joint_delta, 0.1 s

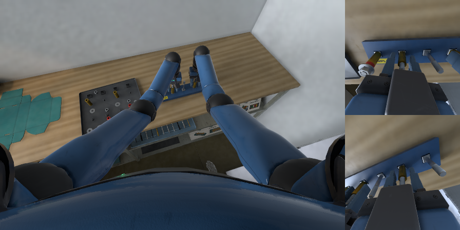R joints -6 48 46 0 -94 2, 693 -157 61, 0 0 -100, 6 -100 0, 39. L joints -22 48 46 0 -94 25, 651 -12 60, 1 0 -100, 6 -100 0, 39. Torso joints 649. Base. Camera 95 -1 756, 47 -1 -88, -2 -100 0

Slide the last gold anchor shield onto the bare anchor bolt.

R500501557500442500500 L500501559500441500500 B500500500
